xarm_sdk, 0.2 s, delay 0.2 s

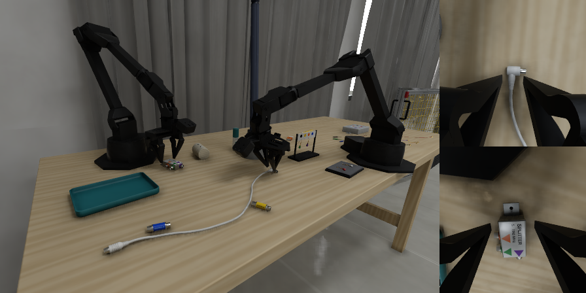R 117 -309 30, 3 1 -100, -82 57 -2, 56. L 171 29 26, -21 25 -95, 82 57 -3, 27. Camera 837 -145 294, -96 2 -29, 1 100 2
right.set_servo_cartesian([117.5, -308.7, 30.0, -179.0, 1.3, -125.0])
right.set_gripper_position(721)
left.set_servo_cartesian([171.4, 29.3, 25.5, -178.0, -18.7, 124.2])
left.set_gripper_position(348)

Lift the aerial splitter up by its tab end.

right.set_servo_cartesian([118.3, -308.8, 15.3, -179.1, 1.0, -125.2])
right.set_gripper_position(724)
left.set_servo_cartesian([172.3, 27.8, 12.8, -177.9, -18.5, 124.2])
left.set_gripper_position(355)
